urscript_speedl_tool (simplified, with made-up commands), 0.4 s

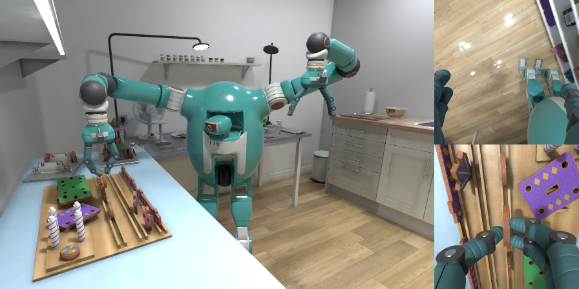R -354 272 744, 0 100 0, -86 0 -52, 4, tips 0 -11 145, 12 11 146, -12 9 147. L 341 115 923, 0 100 0, -100 0 3, 126, tips 0 75 145, 12 -74 147, -12 -74 147. Base. Camera 414, 0 25 97, 100 0 0

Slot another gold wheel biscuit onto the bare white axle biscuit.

right: speedl(in_tool([-0.191, 0.045, -0.029, 0.00, 0.01, 0.10]), a=5)
right: rq_move(255)
right: set_thumb([0.000, 0.000, 0.000])
right: set_index([0.000, 0.000, 0.000])
right: set_middle([0.000, 0.000, 0.000])
left: speedl(in_tool([0.000, 0.000, 0.000, 0.00, 0.00, 0.00]), a=5)
left: rq_move(0)
left: set_thumb([0.000, 0.000, 0.000])
left: set_index([0.000, 0.000, 0.000])
left: set_middle([0.000, 0.000, 0.000])
set_base([0.000, 0.000, 0.000])
